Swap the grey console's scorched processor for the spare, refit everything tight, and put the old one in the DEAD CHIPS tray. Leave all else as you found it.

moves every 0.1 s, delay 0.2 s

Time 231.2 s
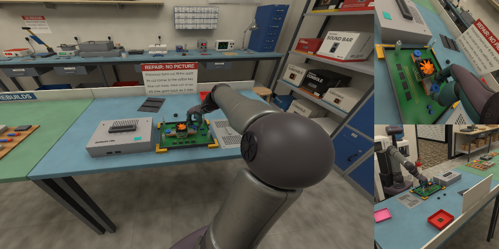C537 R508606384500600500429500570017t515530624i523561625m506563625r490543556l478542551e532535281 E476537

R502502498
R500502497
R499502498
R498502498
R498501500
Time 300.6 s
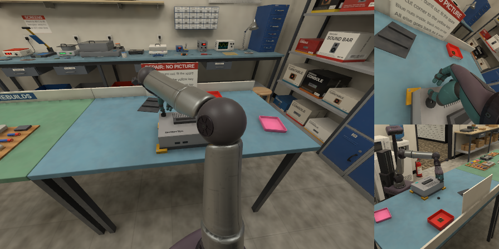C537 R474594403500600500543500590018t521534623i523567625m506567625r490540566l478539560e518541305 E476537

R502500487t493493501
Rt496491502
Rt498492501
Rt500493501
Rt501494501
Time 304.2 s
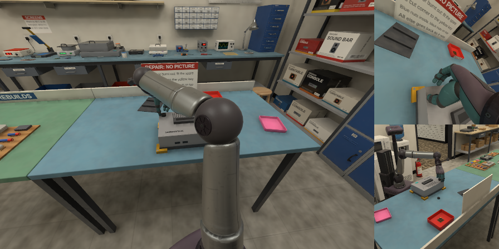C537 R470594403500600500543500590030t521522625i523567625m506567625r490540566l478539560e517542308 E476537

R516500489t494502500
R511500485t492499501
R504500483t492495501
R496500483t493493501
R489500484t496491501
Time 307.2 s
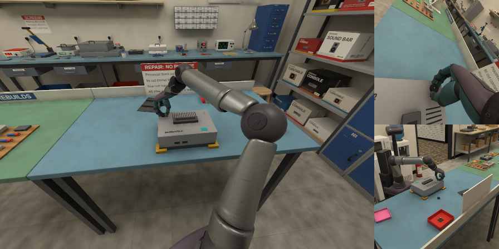C537 R469594395500600499415501552017t513529624i524562625m507561625r490540559l479540553e544548313 E476537

R501499499501569500500t506520494i499491497m499490496e451473453
R501499499501569500500r499501499l500501499
R501499500500494500500t509520494l500501499
Rt511520494i498493498m499489495r500501499
R502500500
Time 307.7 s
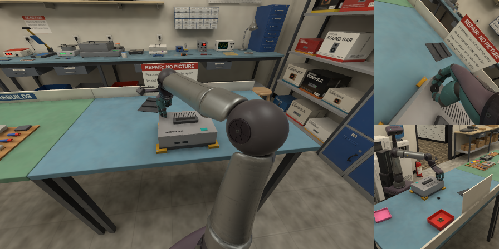C537 R469594395501600498470502595016t508530623i524560625m507563625r490541557l478541551e529538297 E476537

Rt513520493m499488495r500501499
hold
Rt506517495i498493497m499492497
R500499499t502506499i499497499m500497499
Rt499499500i500501500m500501500
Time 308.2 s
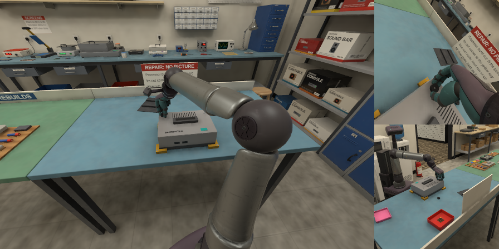C537 R469594395500600498442502581017t514529624i524562625m506561625r490542556l478541551e534539300 E476537

R500498499t499497500i501503500m501503500
Rt500496500i500505500m500505500
Rt501492500i500510500m500510500r500498503l500499501
R501497499t502494500i500508500r500498506l501498505
R503487501t502497500r500500505l500499504
R506475505500502500500i500501500r500500503l500499503
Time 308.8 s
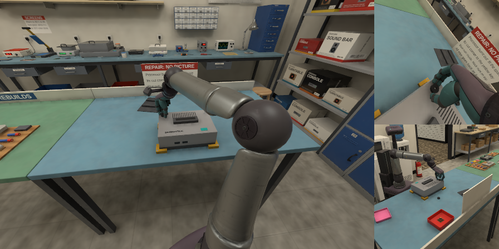C537 R469594395500600498442502581032t513523624i524569625m506569625r490541557l478541552e534539300 E476537

R518475518501507500500r500500502l500500502
R531484533501512500500r500500502
R542498545501516500500r500500502l501500502e506511523
R548508551501518501500r500500502
R549516552501519500500r500500502l500500502
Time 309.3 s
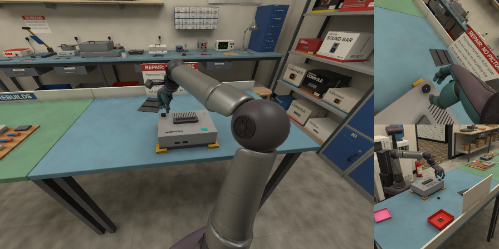C537 R474587401500600499448501586036t515521624i524572625m506573625r490541563l478540557e534541304 E476537

R549521551501519500500r500500502l500500502
R546529549501519500500
R543536545501517500500
R535542537501514500500
R526545526501510500500
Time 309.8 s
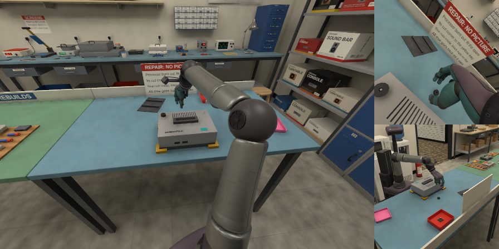C537 R493595422500600499471500596036t515521624i524572625m506573625r490541566l478539559e536547315 E476537

R515535515501506500500
hold
hold
R501501500
hold
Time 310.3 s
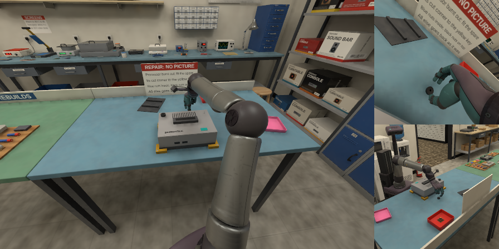C537 R501609430499600500482500598036t515521624i524572625m506573625r490541566l478539559e536550319 E476537

hold
hold
R500508499500501500500
R501516498500502500500
R501520498
R501519498500502499500t500504500i500496500m500496500
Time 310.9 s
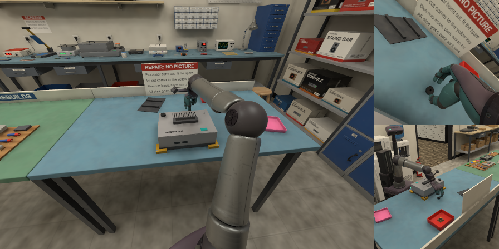C537 R501611431500600500483500599036t515521624i524572625m506573625r490541566l478539559e536550320 E476537

R501514499
R500510499t500504500i500496500m500496500
Rt500503500i500496500m500496500
Rt500503500i500496500m500496500
Rt500503500i500496500m500496500
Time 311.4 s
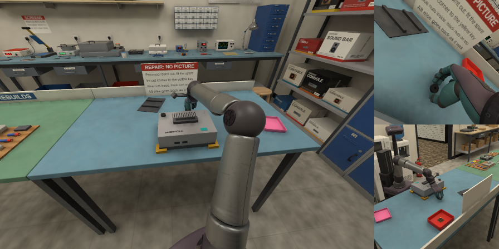C537 R501617430500600500485500599026t515526624i524567625m506567625r490541566l478539559e536550320 E476537

Rt500503500i500496500m500496500
Rt500503500i500496500m500496500
Rt500499500i500495500m500496500
Rt500503500i499499500m500499500
Rt501512497i499496498m500496498r500500498l501500499
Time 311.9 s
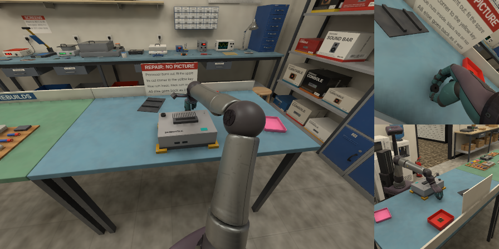C537 R501617430500600500485500599020t515527624i524562626m506563625r490541566l478539559e536550320 E476537

Rt502521494i498493497m500494497r500500497l501500497
Rt502522493i498491497m500492496
Ri498489497m500490496r500500497
Rr500500497l500500498
Rl500500498
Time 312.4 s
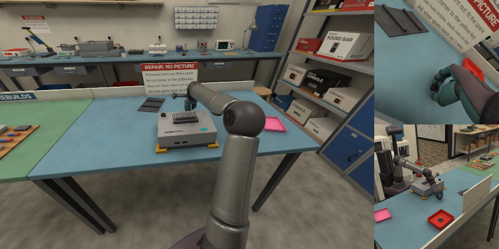C537 R501617430500600500485500599017t515530624i523562625m506562625r490541562l479539556e536550320 E476537

Rr500500497l500501498
hold
Rm499491496r500501497l500501498
R501497499e504501501
R501486498
R502470497500499501500r499501498l500501498
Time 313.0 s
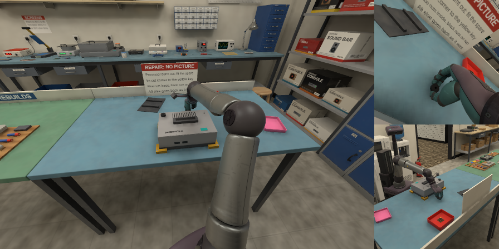C537 R501617430501600500485500599017t515530624i524562625m506562625r490541558l478541553e536550320 E476537

R507451490500494500500
R513439481500487500500
R522438468500478500500
R531445456500470500500
R538458446500462500500e544493462
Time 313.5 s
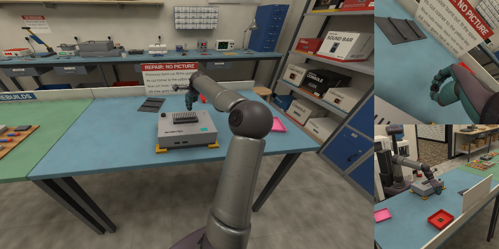C537 R504600426500600500475500597017t516530624i524562625m506562625r490542556l478542551e540548315 E476537

R541471441500458500500
R538488444500460501500
R532500452500466501500
R521505468500477501500
R512505482
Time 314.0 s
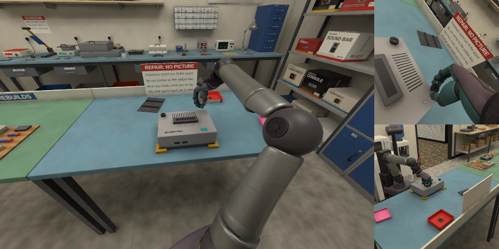C537 R518590406500600501431500573017t516530624i524562625m506562625r490542556l478542551e555546301 E476537

Rt500520493r500501500
R501501497
hold
hold
hold
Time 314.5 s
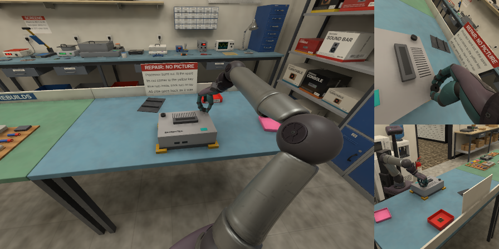C537 R521591402500600501424499565017t514530624i524562625m506562625r490543556l478542551e559547299 E476537

hold
R500500499
R500501500
hold
R500501501
R500501500
R501501499
R501502498
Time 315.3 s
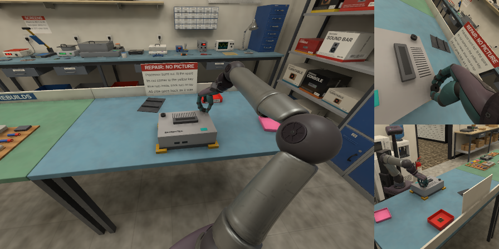C537 R521591402500600500424499565017t514530624i524562625m506562625r490543556l478542551e559547300 E476537

R501502497
R500502497
R499501497
Rt502519494
R498500499
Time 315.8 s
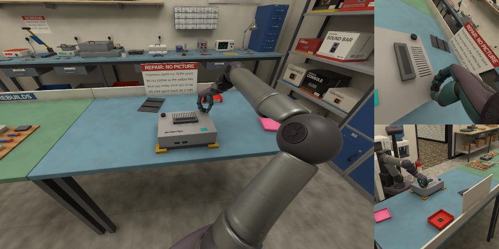C537 R521592402500600501424499565016t514531624i524562625m506563625r490543556l478542551e559547299 E476537

hold
R498501501
R500501501
R501501501
R501501500
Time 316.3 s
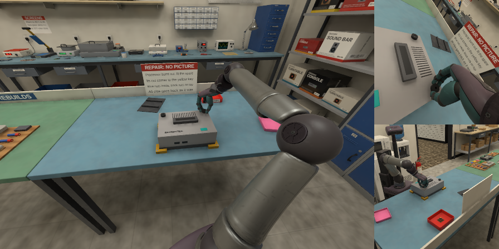C537 R521593402500600500424500565017t514530624i524562625m506562625r490543556l478542551e559547300 E476537

R501501499
hold
hold
hold
R500500499
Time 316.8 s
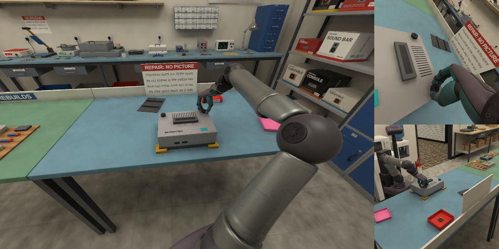C537 R521593402500600500424500565017t515530624i524562625m506562625r490543556l478542551e559547300 E476537

R500502499
R500504499
hold
R500502499
hold
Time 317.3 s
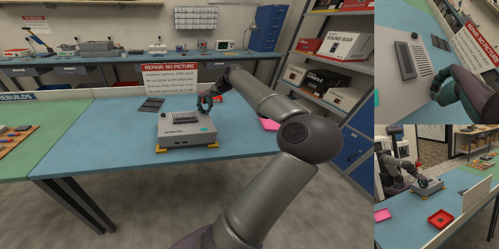C537 R521594402500600501424499565017t515530624i524562625m506562624r490543556l478542551e559547300 E476537

hold
R500502499500501500500
R500502499500506500500
R500502499499525500500
R500502499499546500500
R500502499499561500500
R500502499500566499500
R500502499501566500500
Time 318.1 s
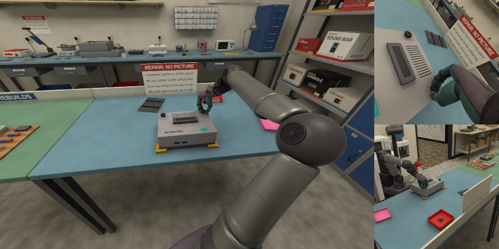C537 R521594402500600500445500583017t514530624i524562625m506562624r490543556l478542551e549540292 E476537

R500502498501565500500
R500501498501566500500
R501502498501568499500e481503521
R501501499501565499500t502512496i499492497m500494498
R501501499501548499500t501502499i500498499m500498499
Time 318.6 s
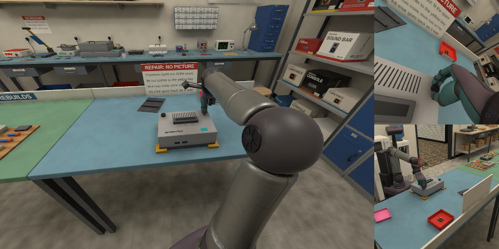C537 R521594402499600499528501596016t513531624i524562625m506563625r490543556l478542551e532536289 E476537

R501501499501529499500t500498500i500501500m500501500
R500501499500513499500t500496500i499503500m500503500
Ri499503500
Rt500498500
hold
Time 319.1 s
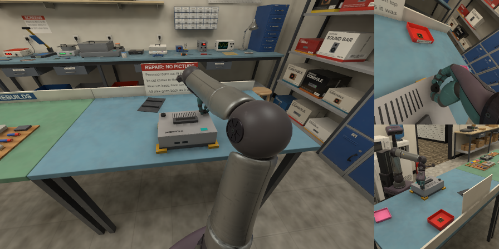C537 R521594402500600500572500569022t513528624i524564625m506565625r490543556l478542551e530538296 E476537

Ri500502500r500499502l500499502
Rt501500500m500501500r500499504l501498503
Rl501498505
Rt501500501r500499506l500499503
R501499501t501500501l500500502
